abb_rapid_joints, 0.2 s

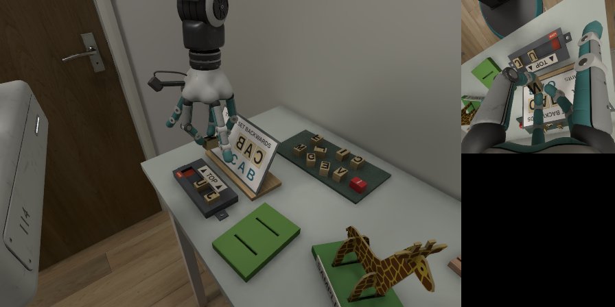R joints -30 32 118 0 37 13, 428 214 145, -11 -6 -99, 95 28 -13, 27, tips 0 -21 146, 100 -32 140, 12 16 145, -14 20 146, -100 -33 140. Torso joints 832. Base. Camera 267 -270 482, 31 73 -61, 89 -45 -7
MoveAbsJ [-29.9,32.3,117.9,0.4,37.2,12.8], vmax, fine, tool0;
g_MoveTo 27.5;
Set_thumb [0.0,-21.1,146.3];
Set_index [100.3,-32.5,139.6];
Set_middle [11.6,15.8,145.3];
Set_ring [-13.7,20.3,146.4];
Set_little [-100.4,-32.5,139.6];
Set_torso [831.9];
Set_base [0.0,0.0,0.0];

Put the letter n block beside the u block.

MoveAbsJ [-33.2,36.7,119.6,2.0,31.9,15.7], vmax, fine, tool0;
g_MoveTo 12.8;
Set_thumb [0.0,-18.1,145.0];
Set_index [104.6,-34.0,136.5];
Set_middle [12.3,16.4,145.4];
Set_ring [-11.9,16.2,144.6];
Set_little [-104.7,-34.0,136.5];
Set_base [0.1,0.0,0.0];
